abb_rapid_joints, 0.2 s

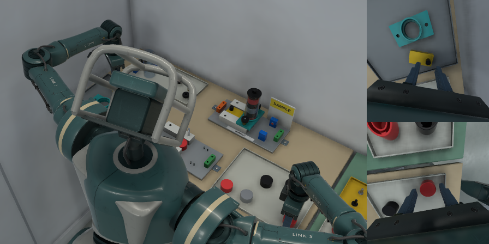R joints 109 63 -125 122 -92 72 -46, 369 -274 33, -1 -1 -100, -98 -21 1, 56. L joints 112 81 -119 84 -87 84 -22, 412 545 76, -1 2 -100, 41 91 1, 38. Torso joints 374. Base. Camera -383 -516 1192, 51 46 -72, 68 -74 1
T_ROB_R: MoveAbsJ [109.4,63.4,-124.5,122.4,-91.5,71.6,-45.8], vmax, fine, tool0;
T_ROB_R: g_MoveTo 56.0;
T_ROB_L: MoveAbsJ [112.3,81.1,-118.6,84.3,-86.8,84.2,-22.1], vmax, fine, tool0;
T_ROB_L: g_MoveTo 37.8;
Set_torso [373.8];
Set_base [0.0,0.0,0.0];

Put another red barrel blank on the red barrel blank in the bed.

T_ROB_R: MoveAbsJ [107.0,63.9,-122.5,122.1,-92.6,72.1,-45.8], vmax, fine, tool0;
T_ROB_L: MoveAbsJ [112.6,81.1,-118.5,84.2,-86.8,84.6,-22.2], vmax, fine, tool0;
Set_torso [371.3];
